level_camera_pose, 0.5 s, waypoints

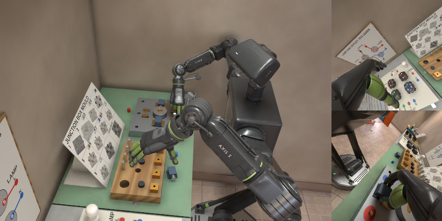R 108 1097 1327, 0 100 0, -3 0 -100, 28, tips 15 25 124, 24 67 125, 7 68 125, -10 43 56, -22 42 51. L -11 701 634, 0 100 0, 100 0 -10, 96, tips 15 12 123, 21 -106 124, 4 -106 125, -13 -107 122, -28 -104 102. Base. Camera 1173, 2 63 77, 100 -3 0
R527774582500600500497500400028t500500500i500500500m500500500r500500500l500500500 L497675408500600500600500490096t500500500i500500500m500500500r500500500l500500500 B500500500

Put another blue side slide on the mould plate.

R525775582499600500490500400013t503531489i497483495m499485494
